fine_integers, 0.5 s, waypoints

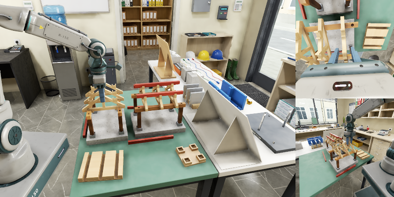R 347 278 226, 1 1 -100, 26 -96 -1, 38. Base. Camera 606 -452 637, -6 87 -49, 100 7 0
34712,27825,22583,-31009,-4142,-164,3757,0,0,0

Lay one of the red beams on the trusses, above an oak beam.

35011,27518,25662,-31005,-4137,-184,3758,-1,0,2
